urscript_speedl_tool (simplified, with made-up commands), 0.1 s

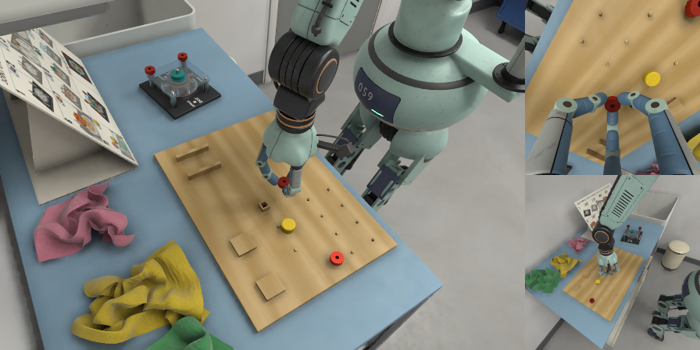R 73 550 441, 0 100 -1, -72 -1 -69, 19, tips 0 -18 146, 15 9 146, -15 9 146. Base. Camera 606, 4 77 64, 100 -6 0

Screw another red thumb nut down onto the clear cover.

speedl(in_tool([-0.216, -0.106, -0.022, -0.05, -0.01, -1.49]), a=5)
rq_move(248)
set_thumb([0.000, 0.000, 0.000])
set_index([0.000, 0.000, 0.000])
set_middle([0.000, 0.000, 0.000])
set_base([0.000, 0.000, 0.00])
